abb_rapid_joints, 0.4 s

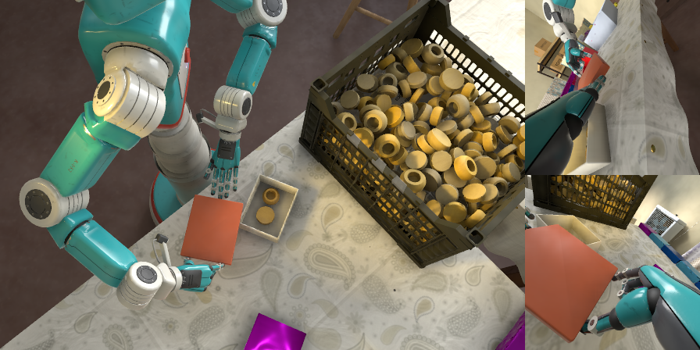R joints -49 29 52 105 97 -62 -34, 144 -341 70, 5 41 -91, 100 -8 2, 42, tips 11 -5 82, 10 64 83, 4 29 49, -7 26 44, -14 26 39. L joints 59 8 -107 106 35 -38 18, 156 -136 43, -1 -14 -99, 10 99 -14, 20, tips 36 -68 49, 18 -95 64, 1 -101 68, -11 -96 64, -27 -82 55. Torso joints 341. Camera 265 -454 929, -3 33 -94, 100 8 0
T_ROB_R: MoveAbsJ [-48.7,28.8,52.2,104.6,96.7,-62.1,-34.3], vmax, fine, tool0;
T_ROB_R: g_MoveTo 41.5;
T_ROB_R: Set_thumb [11.1,-5.1,81.8];
T_ROB_R: Set_index [9.8,64.0,82.7];
T_ROB_R: Set_middle [4.1,28.6,48.8];
T_ROB_R: Set_ring [-6.5,26.4,43.5];
T_ROB_R: Set_little [-13.8,26.1,39.3];
T_ROB_L: MoveAbsJ [58.7,7.9,-107.2,106.2,35.4,-38.4,18.1], vmax, fine, tool0;
T_ROB_L: g_MoveTo 19.8;
T_ROB_L: Set_thumb [36.1,-68.4,49.4];
T_ROB_L: Set_index [17.6,-94.9,63.9];
T_ROB_L: Set_middle [1.1,-101.1,67.5];
T_ROB_L: Set_ring [-11.5,-95.6,64.2];
T_ROB_L: Set_little [-26.9,-82.1,55.2];
Set_torso [340.7];

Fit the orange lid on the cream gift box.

T_ROB_R: MoveAbsJ [-42.3,29.8,39.4,118.4,73.2,-50.8,-2.9], vmax, fine, tool0;
T_ROB_R: g_MoveTo 37.3;
T_ROB_R: Set_thumb [14.1,-3.7,82.5];
T_ROB_R: Set_index [15.6,58.6,84.0];
T_ROB_R: Set_middle [4.1,28.6,48.9];
T_ROB_R: Set_ring [-6.6,26.6,42.9];
T_ROB_R: Set_little [-13.6,26.1,39.3];
T_ROB_L: MoveAbsJ [65.0,16.4,-103.8,105.1,42.8,-38.1,18.0], vmax, fine, tool0;
T_ROB_L: g_MoveTo 22.9;
T_ROB_L: Set_thumb [36.2,-68.3,49.4];
T_ROB_L: Set_middle [-0.8,-108.1,57.0];
T_ROB_L: Set_ring [-11.6,-95.7,64.0];
T_ROB_L: Set_little [-26.1,-81.6,55.2];
